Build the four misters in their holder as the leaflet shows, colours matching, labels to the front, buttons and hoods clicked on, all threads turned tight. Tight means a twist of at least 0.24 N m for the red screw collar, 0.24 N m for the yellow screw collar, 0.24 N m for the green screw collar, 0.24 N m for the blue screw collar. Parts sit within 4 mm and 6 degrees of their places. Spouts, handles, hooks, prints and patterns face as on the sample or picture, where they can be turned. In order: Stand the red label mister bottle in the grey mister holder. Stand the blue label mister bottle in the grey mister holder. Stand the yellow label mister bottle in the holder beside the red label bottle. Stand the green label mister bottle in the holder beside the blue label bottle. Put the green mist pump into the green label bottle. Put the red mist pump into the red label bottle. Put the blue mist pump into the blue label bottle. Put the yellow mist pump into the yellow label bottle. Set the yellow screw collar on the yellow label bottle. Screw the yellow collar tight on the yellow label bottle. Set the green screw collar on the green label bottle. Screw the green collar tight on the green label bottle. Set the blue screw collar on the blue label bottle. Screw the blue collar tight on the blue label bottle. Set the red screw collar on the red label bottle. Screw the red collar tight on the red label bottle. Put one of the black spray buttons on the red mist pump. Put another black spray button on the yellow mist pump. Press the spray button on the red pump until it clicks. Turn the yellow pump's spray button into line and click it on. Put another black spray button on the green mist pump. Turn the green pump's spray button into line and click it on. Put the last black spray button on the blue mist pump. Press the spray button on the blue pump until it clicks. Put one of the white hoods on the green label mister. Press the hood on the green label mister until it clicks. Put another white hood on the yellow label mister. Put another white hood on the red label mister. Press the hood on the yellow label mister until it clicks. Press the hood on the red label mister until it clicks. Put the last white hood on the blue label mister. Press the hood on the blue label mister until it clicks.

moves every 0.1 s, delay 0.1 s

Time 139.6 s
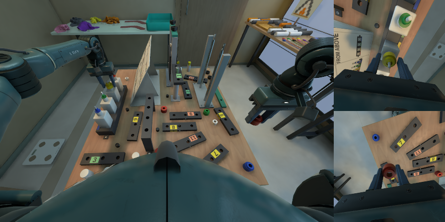C550 R579585306500600500400500500035e634527255 L423606379500600499401500486046e414541306 E500550

L500500500500457500500
L500500500499447500500
L500500500499445500500
L500500500500445500500
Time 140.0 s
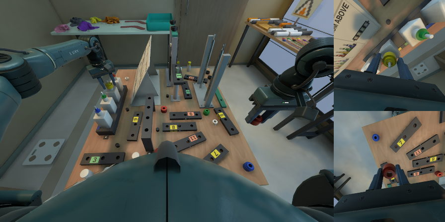C550 R579585306500600500400500500035e634527255 L423606379500600499426500433046e414541306 E500550

L500500500500444500500
L500500500500445500500
L500500500500444500500
L500500500500445500500
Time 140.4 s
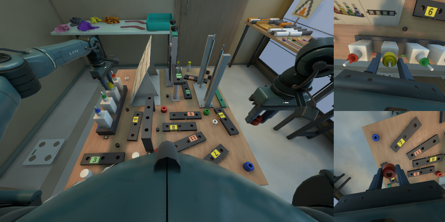C550 R579585306500600500400500500035e634527255 L423607379500600500496500400046e414540306 E500550

L500500500500444500500
L500500500499445500500e502497501
L500500500499446499500
L500500500500445500500
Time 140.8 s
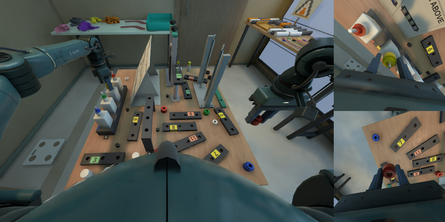C550 R579585306500600500400500500035e634527255 L423607379500600499569499428046e414540306 E500550

L500500500500444500500
L500499500500445500500
L500500500500445500500
L500500500499445500500
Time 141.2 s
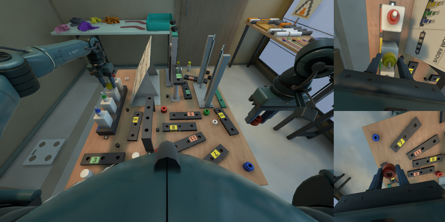C550 R579586306500600500400500500035e634527255 L423607379500600500600500499046e414540306 E500550

L500500500499445500500
L500500500500445500500
Re500501500 L500500500500445500500e501495500
L500500500500444500500
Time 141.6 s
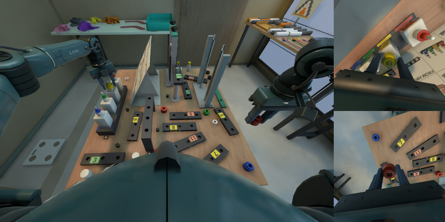C550 R579586306500600500400500500035e634527255 L423607379500600500571500571046e414539306 E500550

L500500501500445500500
L500500500499444500500
L500500500499444500500
L501500500500445500500
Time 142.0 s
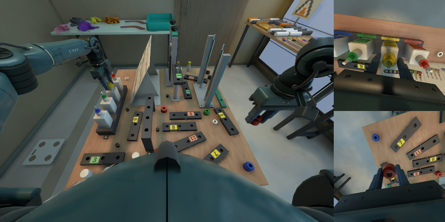C550 R579585306500600500400500500035e634527255 L423607379500600499498501600046e415537306 E500550

L500499500500445500500
L500500500500445500500
L500500500500449500500
L501500500500467500500
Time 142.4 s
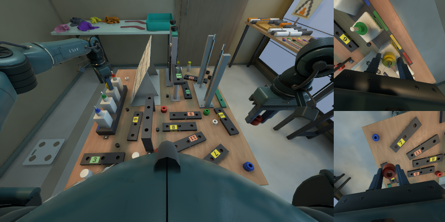C550 R579585306500600500400500500035e634527255 L423607379500600500428500569046e415537306 E500550

hold
L500500500500498499500
hold
L499501500500500500460
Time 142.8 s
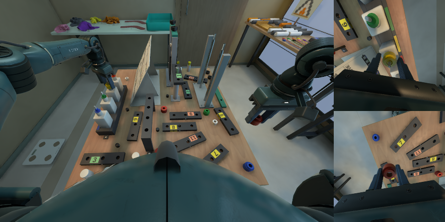C550 R579585306500600500400500500035e634527255 L423606379500600500415500553046e415537306 E500550

L499501499500500500460
L499500498500504500460
L499500498500522500500
L499500499500543501500
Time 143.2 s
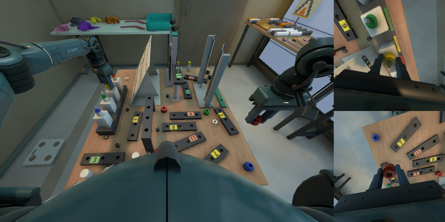C550 R579585306500600500400500500035e634527255 L423607379500600500418500558035e414536306 E500550

L500500499500553501500
L500500499499555500500
L500500500499554500500
L500501500500555500500
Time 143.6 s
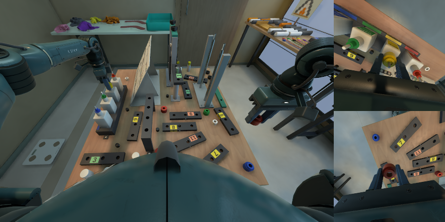C550 R579585306500600500400500500035e634527255 L423607379500600500479500598035e414537306 E500550

L500501499500556500500
L500500499500556500500
L500500499500556500500e501499501
L500500500500555500500
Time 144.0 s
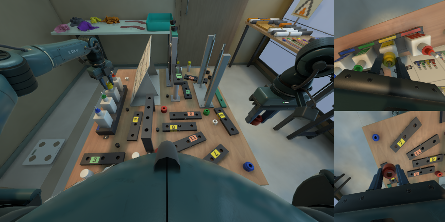C550 R579585306500600500400500500035e634527255 L423607379500600499556500583035e414538306 E500550

L500500500500555500500
L500500500501555500500
L500500500501555500500
L501500500501555499500
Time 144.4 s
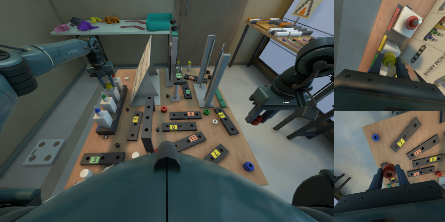C550 R579585306500600500400500500035e634527255 L423607379500600500598500518035e414538306 E500550

L501501500501556499500
L501501500501555499500
L501501500501555499500
L501501500501555499500
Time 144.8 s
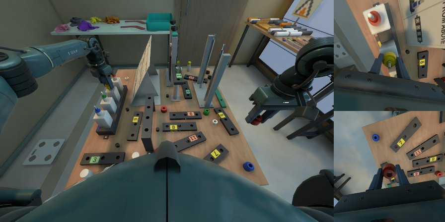C550 R579585306500600500400500500035e634527255 L423607379500600500582500443035e413539305 E500550

L501501500501556499500
L501501500501555499500
L501501500501556499500
L501500500500556499500
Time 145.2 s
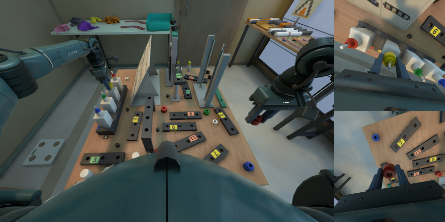C550 R579585306500600500400500500035e634527255 L423607379500600501516501401035e412540305 E500550

L501500500500555500500e501499500
L501500500500555500500
L501501499500555499500
L501501499500555499500
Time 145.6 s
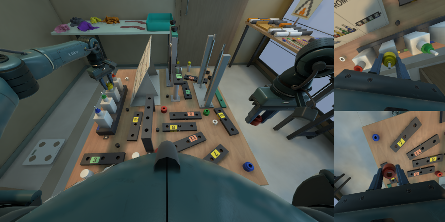C550 R579585306500600500400500500035e634527255 L423607379500600500440500420035e413541305 E500550

L501501499500555500500
L501501499499552500511
L500501499498533500500
L499500499499513500500
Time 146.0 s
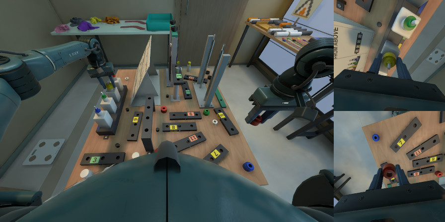C550 R579585306500600500400500500035e634527255 L423608379500600500402500482044e413542305 E500550

hold
L499499500500496500500
L500500501500477500500
L501500500500457500500
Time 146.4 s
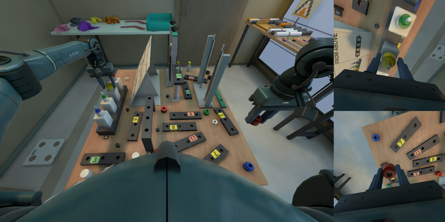C550 R579585306500600500400500500035e634527255 L423607379500600499402500481046e413542305 E500550

L500500500499447500500
L499500500499446500500
L500500500500445500500
Re500501500 L500500500500445500500e499495500
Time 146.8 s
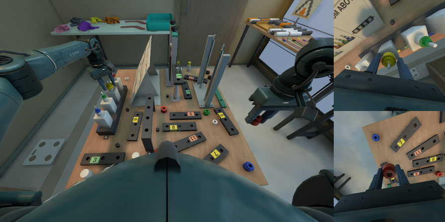C550 R579585306500600500400500500035e634527255 L423608379500600499440499420046e414542306 E500550

L500499500500444500500
L500499500499444500500
L500500500499444500500
L500501500499444500500
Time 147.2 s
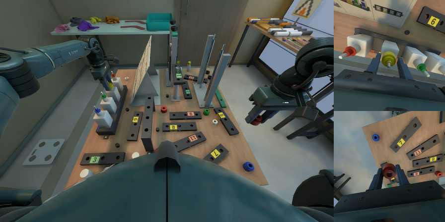C550 R579585306500600500400500500035e634527255 L423607379500600499517499401046e413540306 E500550

L500501500500445500500
L500500500500445500500
L500499500499445500500
L500500500499445500500
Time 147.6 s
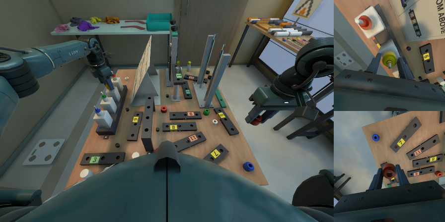C550 R579585306500600500400500500035e634527255 L423607379501600499582499443046e413540306 E500550

L500500500499444501500
L500500500500445501500
L500499500500445500500
L500500500500446500500
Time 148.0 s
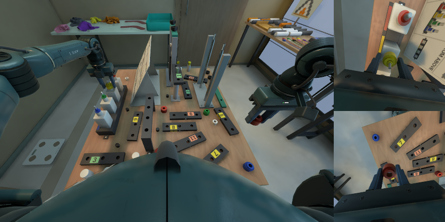C550 R579585306500600500400500500035e634527255 L423607379500600499598500519046e414539306 E500550

L500500500499445500500
L501500500499445500500
Re500500500 L500500501500444500500e501495500
L500500501501445500500
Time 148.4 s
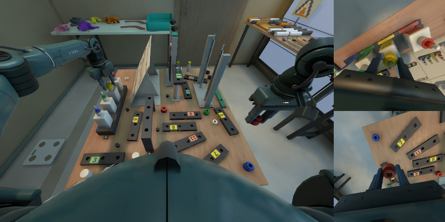C550 R579585306500600500400500500035e634527255 L423607379500600499555501583046e414539306 E500550

L500500500500444500500
L499500500500445500500
L500500500500445500500
L500500500500445499500
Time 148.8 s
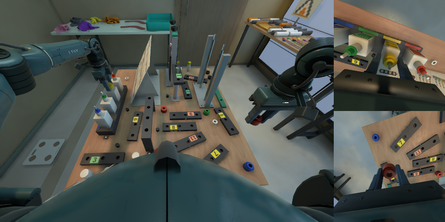C550 R579585306500600500400500500035e634527255 L423607379500600500479500598046e414537306 E500550

L500500499499445499500
L500500499498449500500
L501500500498467500500
L500500500499487500500
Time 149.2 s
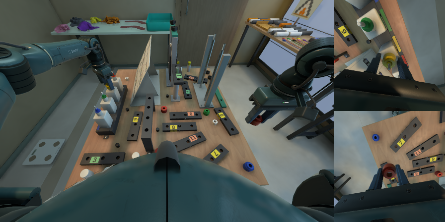C550 R579585306500600500400500500035e634527255 L423607379500600499418500558046e414537306 E500550

hold
hold
L500500501500500500460
L501500501500504500460
L501500500501522500460
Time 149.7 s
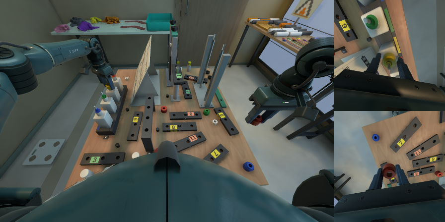C550 R579585306500600500400500500035e634527255 L423607379500600499415501553045e415537306 E500550

L500500500501542500464
L500500500500553500500
L501500500500555501500
L501501500500555501500
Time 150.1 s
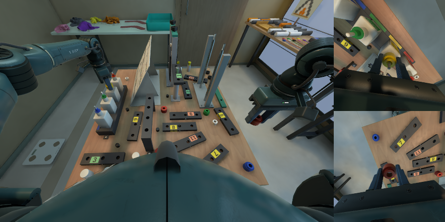C550 R579585306500600500400500500035e634527255 L423607379499600499451500587035e415538306 E500550

L500501500500556500500
L500501500500556500500
L500501500501556500500
Re500500500 L500501500500556500500e498498499
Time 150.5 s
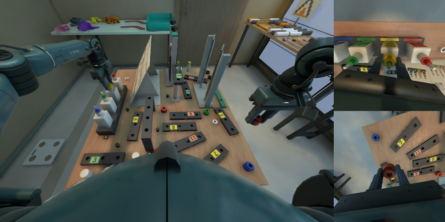C550 R579585306500600500400500500035e634527255 L423607379498600500528501596035e414538306 E500550

L500501501500555500500
L500501501500555501500
L500500500501555500500
L500500500501555500500
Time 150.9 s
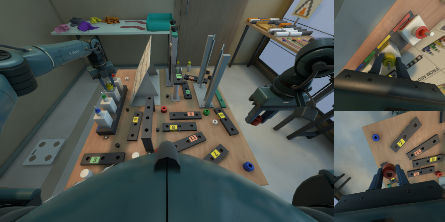C550 R579585306500600500400500500035e634527255 L423608379498600500589501546035e414538306 E500550

L500500500501552501500
L501500501500534501500
L500500501
hold
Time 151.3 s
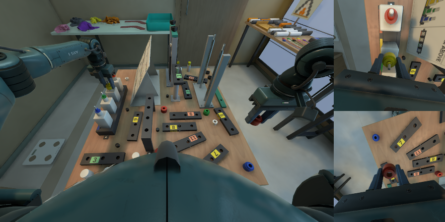C550 R579585306500600500400500500035e634527255 L423608379499600502598502481035e412539305 E500550

hold
L500500500501522500500
L500500500501543500500
L500500501501552500500
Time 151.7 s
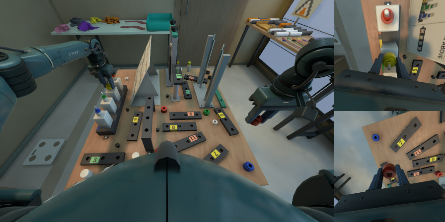C550 R579585306500600500400500500035e634527255 L423608379499600502595502468035e412539305 E500550

L500500501500552500500
L500500500500553500500
L501500500501550500500
L501500500501533500500
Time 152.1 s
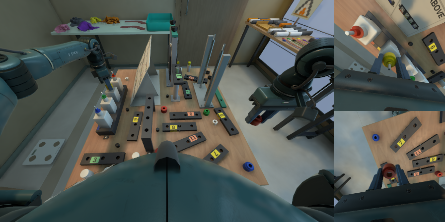C550 R579585306500600500400500500035e634527255 L423608379500600501548501412035e412540305 E500550

L501500500501516499500
hold
L500500500
L500500500500505501500
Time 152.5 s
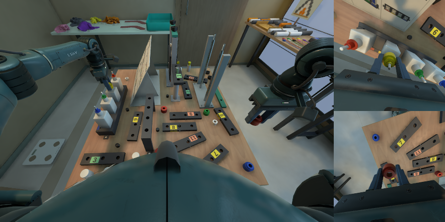C550 R579585306500600500400500500035e634527255 L423608379502600502525501403035e412541305 E500550

L500500500500502501500
L500500500500499501511
L500500500500498500500
hold
